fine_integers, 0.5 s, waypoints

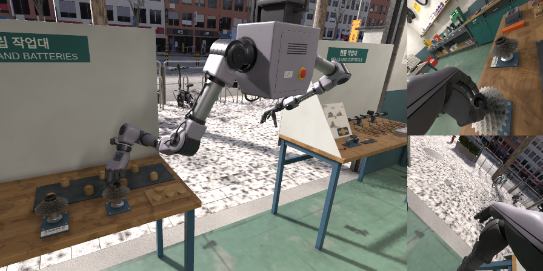R 372 -509 202, 0 0 -100, 100 0 0, 96, tips 15 -12 123, 26 105 124, 5 106 125, -16 106 122, -40 102 103. L 339 557 118, 0 0 -100, 58 -81 0, 33, tips 16 -24 124, 23 -71 125, 5 -71 125, -11 -40 63, -27 -38 57. Base. Camera -620 846 666, 74 -59 -33, -62 -79 3
37159,-50935,20201,-22213,-22213,-4,9600,1501,-1205,12306,2592,10542,12444,500,10633,12532,-1610,10618,12174,-3972,10202,10319,33899,55673,11826,-29882,-9620,-45,3261,1554,-2356,12396,2266,-7138,12550,500,-7095,12524,-1133,-3974,6323,-2711,-3766,5656,0,0,0

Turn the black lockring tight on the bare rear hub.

37114,-50967,20212,-22215,-22215,0,9600,1499,-1201,12307,2591,10539,12445,500,10631,12533,-1610,10615,12175,-3972,10200,10320,33810,55693,11774,-30935,5356,-9,1797,1617,-3607,12090,2163,-6127,12320,500,-6334,12292,-1138,-3978,5821,-2714,-3870,5332,12,43,-1
